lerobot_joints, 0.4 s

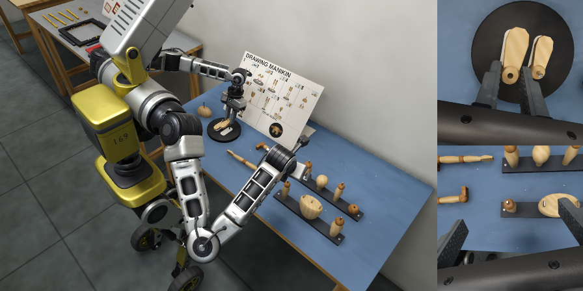R joints -34 43 55 133 -106 87 -11, 310 -417 223, 55 14 -82, 26 -97 0, 110. L joints 69 8 -86 64 -98 90 -123, 452 19 75, -24 -1 -97, -2 100 0, 22. Torso joints 415. Base. Camera -257 -738 979, 45 53 -72, 75 -66 -1
{"right_j1.pos": -33.8, "right_j2.pos": 43.1, "right_j3.pos": 55.0, "right_j4.pos": 133.0, "right_j5.pos": -106.5, "right_j6.pos": 87.2, "right_j7.pos": -11.2, "right_grip.pos": 100, "left_j1.pos": 69.0, "left_j2.pos": 8.5, "left_j3.pos": -85.6, "left_j4.pos": 64.3, "left_j5.pos": -97.6, "left_j6.pos": 89.6, "left_j7.pos": -123.5, "left_grip.pos": 20, "t1.pos": 415.0, "forward.pos": 0.0, "left.pos": 0.0, "turn_left.pos": 0.0}

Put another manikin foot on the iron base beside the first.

{"right_j1.pos": -33.8, "right_j2.pos": 43.1, "right_j3.pos": 55.0, "right_j4.pos": 133.0, "right_j5.pos": -106.5, "right_j6.pos": 87.2, "right_j7.pos": -11.2, "right_grip.pos": 100, "left_j1.pos": 68.4, "left_j2.pos": 7.7, "left_j3.pos": -86.2, "left_j4.pos": 62.9, "left_j5.pos": -98.2, "left_j6.pos": 89.1, "left_j7.pos": -123.8, "left_grip.pos": 0, "t1.pos": 415.0, "forward.pos": -0.1, "left.pos": 0.0, "turn_left.pos": 0.0}
